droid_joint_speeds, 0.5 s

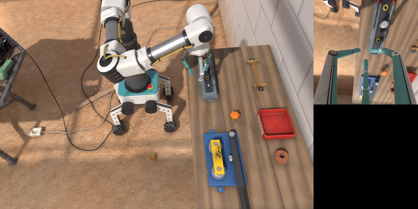R joints -10 80 33 103 -95 110 -150, 383 -508 986, 1 1 -100, 93 -37 1, 39, tips 0 -26 200, 22 13 199, -23 13 199. Torso joints 322. Base. Camera 294 -1316 1865, -8 60 -80, 99 0 -11

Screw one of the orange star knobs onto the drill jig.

[-0.95, -0.29, 1.04, 0.31, 0.04, 0.11, 0.22, 0.78, 0.000, 0.000, 0.000, 0.000, 0.000, 0.000, 0.000, 0.000, 0.000, 0.001, 0.000, 0.000, 0.000]
